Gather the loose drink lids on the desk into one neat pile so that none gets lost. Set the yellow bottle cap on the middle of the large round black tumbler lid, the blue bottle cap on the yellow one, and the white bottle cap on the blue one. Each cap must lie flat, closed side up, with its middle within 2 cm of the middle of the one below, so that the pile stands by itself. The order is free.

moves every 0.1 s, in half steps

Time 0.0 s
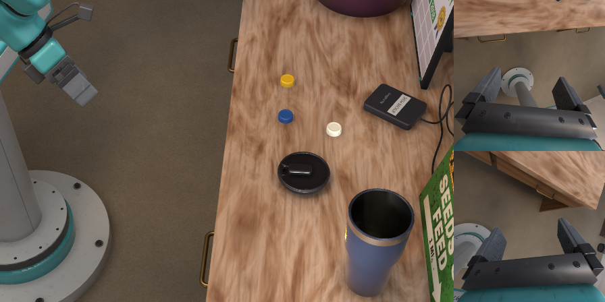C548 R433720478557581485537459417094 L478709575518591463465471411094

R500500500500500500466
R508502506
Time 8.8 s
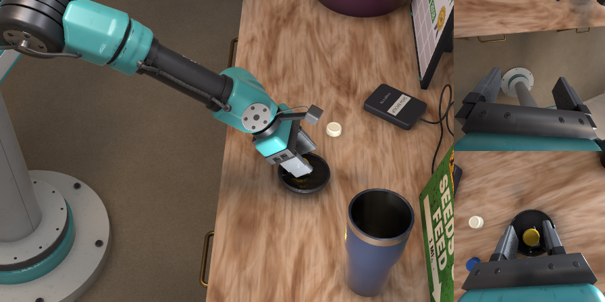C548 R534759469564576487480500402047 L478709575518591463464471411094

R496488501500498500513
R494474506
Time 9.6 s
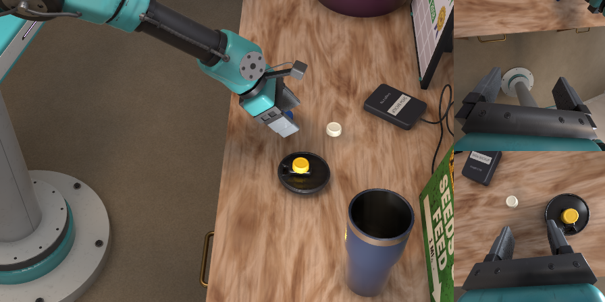C548 R528753494565576495493500400060 L478709575518591463464471411094

R486524590502488499500
R490520570500490500500
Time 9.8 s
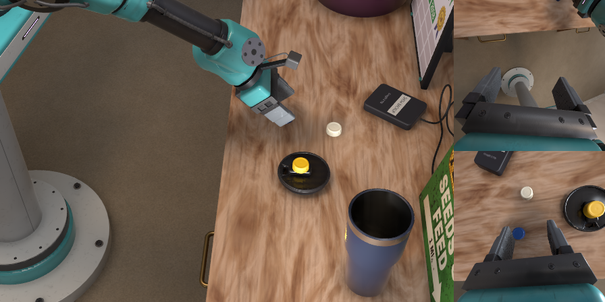C548 R526756503566575498497500400060 L478709575518591463464471411094

R492516550
R495512533500496500500
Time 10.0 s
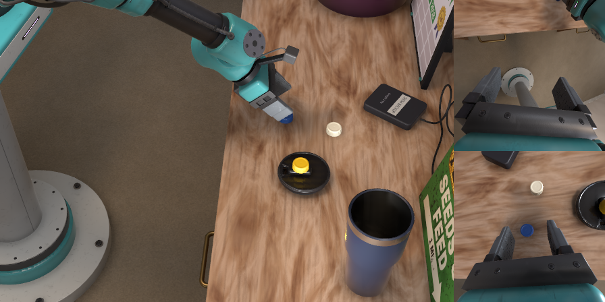C548 R525757508566575500499500400060 L478709575518591463464471411094

R498506520
R498504509
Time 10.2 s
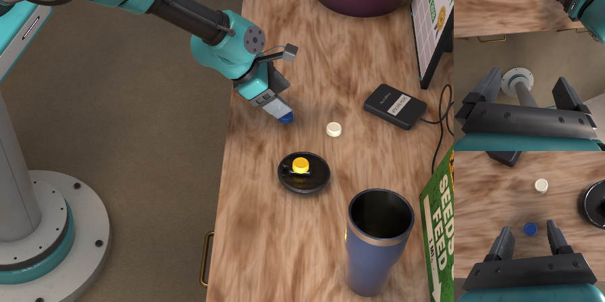C548 R525758510566575500500500400060 L478709575518591463464471411094

hold
hold
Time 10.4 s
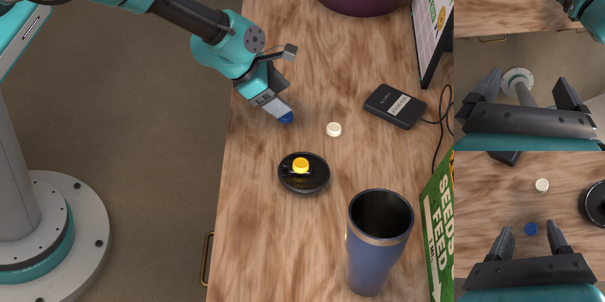C548 R525758510566575500500500400060 L478709575518591463464471411094

R509506502
R517514501501500502487
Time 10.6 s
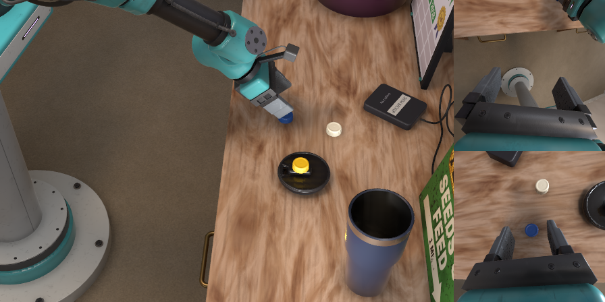C548 R526758510566575500500500400060 L478709575518591463464471411094

R521530502
R519538501
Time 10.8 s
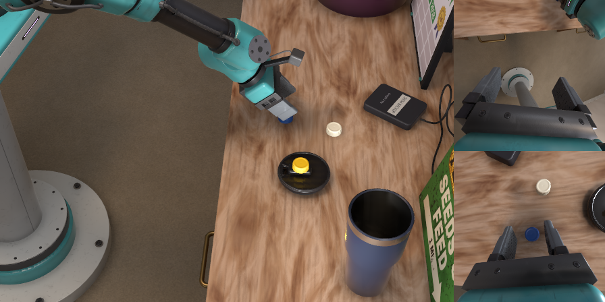C548 R529763510565576500500500400047 L478709575518591463464471411094

R511534501
R504520499
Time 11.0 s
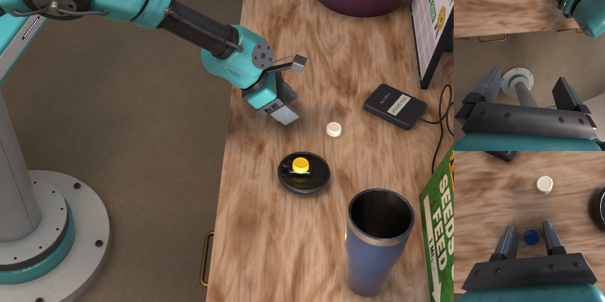C548 R529765510565576500500500400047 L478709575518591463464471411094

hold
R500504500
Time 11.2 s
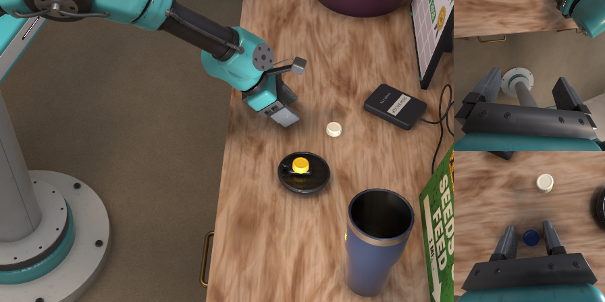C548 R529767510565576500500500400047 L478709575518591463464471411094

hold
R500500500500498500481
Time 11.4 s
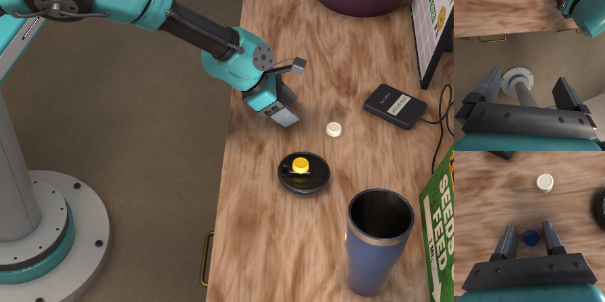C548 R529767510565576500500500400047 L478709575518591463464471411094

hold
hold
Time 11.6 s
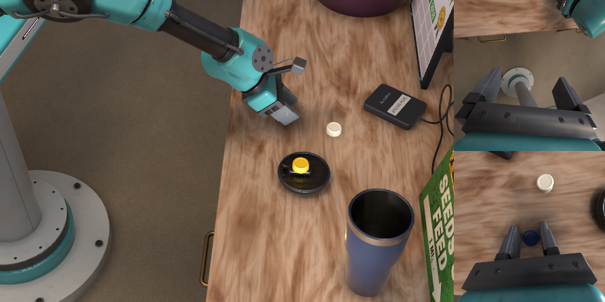C548 R529767510565576501501500400031 L478709575518591463464471411094

hold
hold
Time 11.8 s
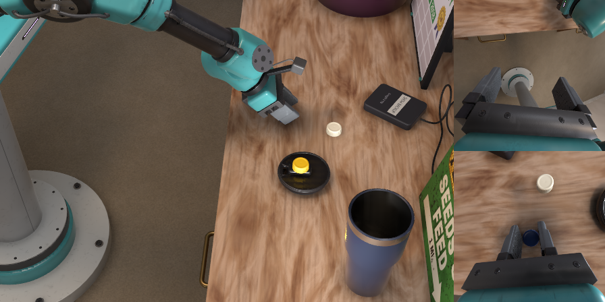C548 R529767510565576501501500400031 L478709575518591463464471411094

hold
R500486500
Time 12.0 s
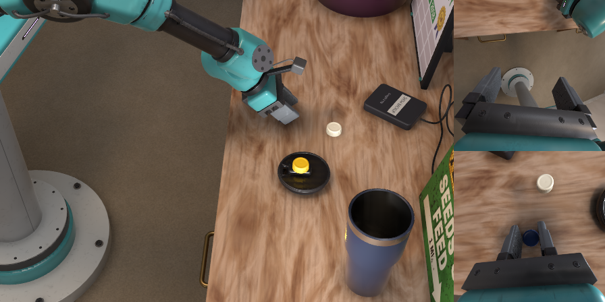C548 R529767510565576501501500400031 L478709575518591463464471411094

R499470498500502500500
R499446482500506500500
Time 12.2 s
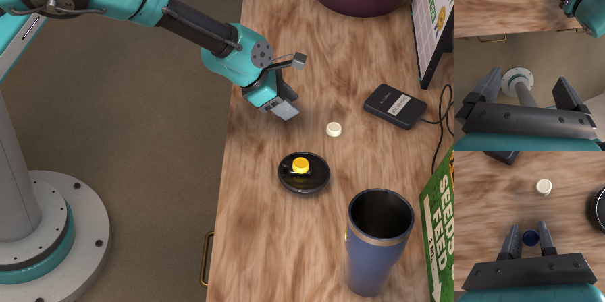C548 R529764510565576500500500400031 L478709575518591463464471411094

R495432462500510500500
R492438433498512501500
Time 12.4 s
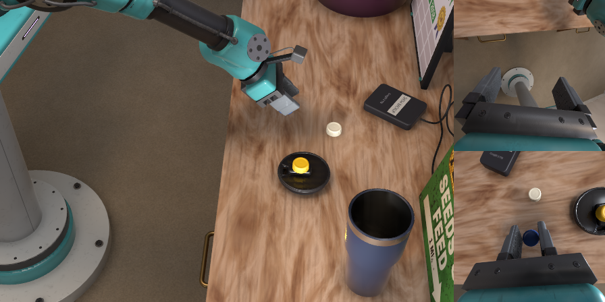C548 R529754505565576497496500400031 L478709575518591463464471411094

R490458413500512500500
R488474397500514500500
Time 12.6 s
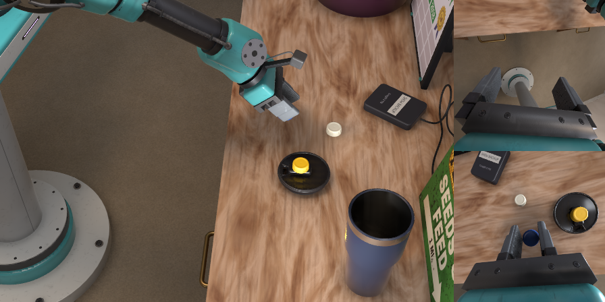C548 R528750494565576494491500400031 L478709575518591463464471411094

R486486398500514500500
R488494405500512500500
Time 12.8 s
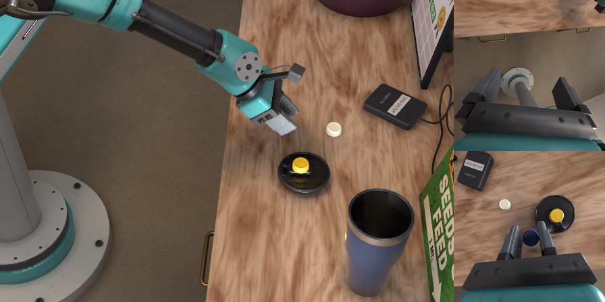C548 R527749486565576491487500401031 L478709575518591463464471411094

R490500419500510500500
R493502442498508501500
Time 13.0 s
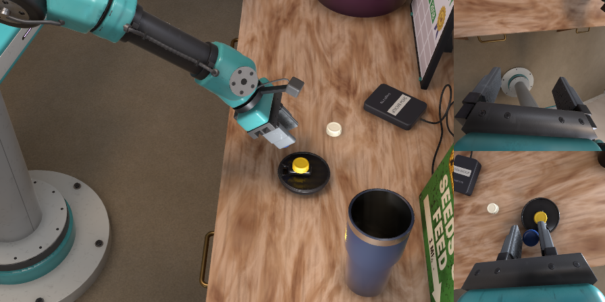C548 R525749475564576488482500402031 L478709575518591463464471411094

R495500462
R498500480500502500500
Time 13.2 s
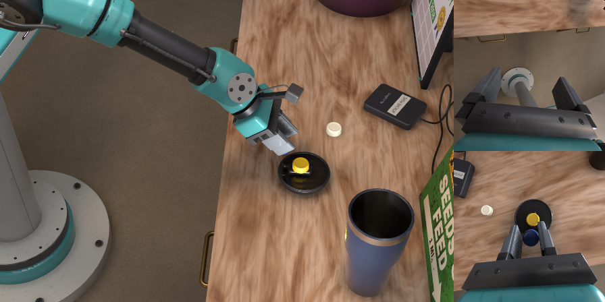C548 R525749472564576487481499402031 L478709575518591463464471411094

R498502488
hold
